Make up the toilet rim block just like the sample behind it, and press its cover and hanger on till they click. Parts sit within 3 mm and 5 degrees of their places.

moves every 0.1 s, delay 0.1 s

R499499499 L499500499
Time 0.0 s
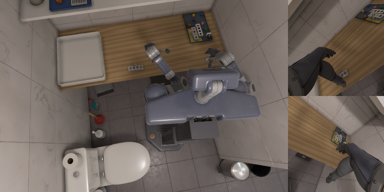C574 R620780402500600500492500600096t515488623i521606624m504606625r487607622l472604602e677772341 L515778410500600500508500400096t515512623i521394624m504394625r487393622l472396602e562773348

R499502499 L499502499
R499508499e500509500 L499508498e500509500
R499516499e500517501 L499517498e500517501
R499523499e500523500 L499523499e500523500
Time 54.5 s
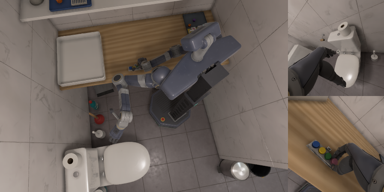C574 R493841416500600500466500594020t514529624i524563626m506565625r490543556l478542551e566804434 L454800267500600500563500577096t515512623i521394624m504394625r487393622l472396602e459778353

R502490500t500496500i500504500m500504500
R502483501t501489500i500513500m500511500r500498504l500500503
R504470504t501488500i500514500m500511500r500499504l500499503
R506461508m500509500r500498507l501498506
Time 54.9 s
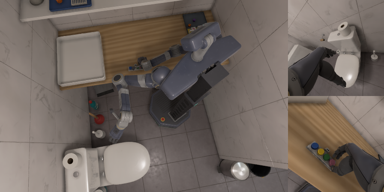C574 R493836416500600500466500594032t514523625i524569626m506571625r490542557l478542552e565804434 L454800267500600500563500577096t515512623i521394624m504394625r487393622l472396602e459778353

R511469515t500496500l500499503
R514481520r500500503l500500503e503489525
R515488522r500500502l500500502e502474543
R517490525r500500502e505471545
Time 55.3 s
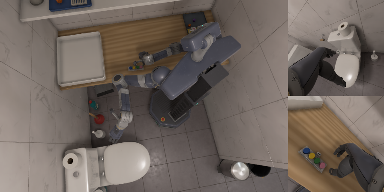C574 R497824422500600500466500594050t515514624i524580626m506579625r490541563l478540557e565800441 L454800267500600500563500577096t515512623i521394624m504394625r487393622l472396602e459778353

R523494535e520486538
R530497547r500500502l501500501e537501534
R533499555e547506530
R532499558l500499501e550504526
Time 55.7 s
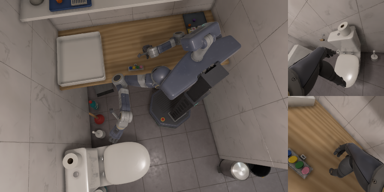C574 R506821438500600500466500594050t515514625i524580626m506580625r490541565l478540559e573794459 L454800267500600500563500577096t515512623i521394624m504394625r487393622l472396602e459778353

R532500558e550502521
R532500557e551502517
R534499555e551501512
R537499554500501500500l501500500e551500507
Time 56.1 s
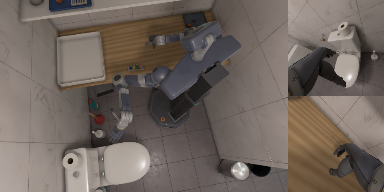C574 R519821463500600500466500594050t515514625i524580626m506580625r490541566l478539560e596795469 L454800267500600500563500577096t515512623i521394624m504394625r487393622l472396602e459778353

R540500552500507500500e546500502
R543499550501514500500e538501498
R547499545501521500500e530503495
R550500540500526500500e524504494
